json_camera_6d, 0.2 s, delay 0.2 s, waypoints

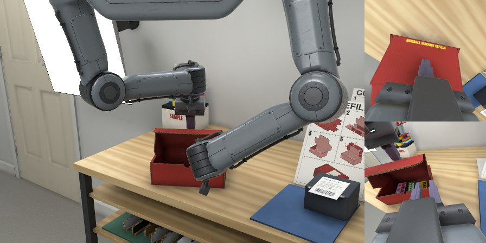R 101 97 1168, 15 -2 99, 99 6 -15, 22. L 31 32 1313, 5 87 49, 99 2 -14, 0. Base. Camera 588, -2 -95 -30
{"right": {"position": [0.101, 0.097, 1.168], "rotation": [0.061, -0.998, -0.028, 0.986, 0.065, -0.151], "gripper": 0.022}, "left": {"position": [0.031, 0.032, 1.313], "rotation": [0.134, -0.492, 0.860, 0.990, 0.024, -0.141], "gripper": 0.000}, "base": [0.000, 0.000, 0.000]}

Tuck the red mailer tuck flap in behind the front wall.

{"right": {"position": [0.044, 0.037, 1.155], "rotation": [-0.031, -0.962, 0.271, 0.999, -0.027, 0.017], "gripper": 0.009}, "left": {"position": [0.031, 0.032, 1.314], "rotation": [0.134, -0.496, 0.858, 0.990, 0.027, -0.139], "gripper": 0.001}, "base": [0.000, 0.000, 0.000]}
